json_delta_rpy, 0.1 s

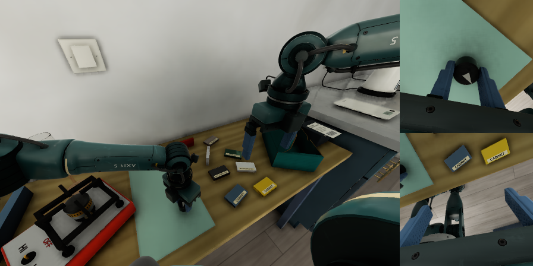R 310 -277 260, 0 0 -100, 0 -100 0, 110. L 363 -61 41, 0 -1 -100, -86 -51 0, 35. Base. Camera 113 -29 492, 78 -27 -57, -33 -94 0

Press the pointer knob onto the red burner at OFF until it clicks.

{"left": {"position": {"x": -0.5, "y": 9.8, "z": 15.8}, "rotation": {"roll": 0.0, "pitch": 0.0, "yaw": 5.1}, "grip": 0.00}}
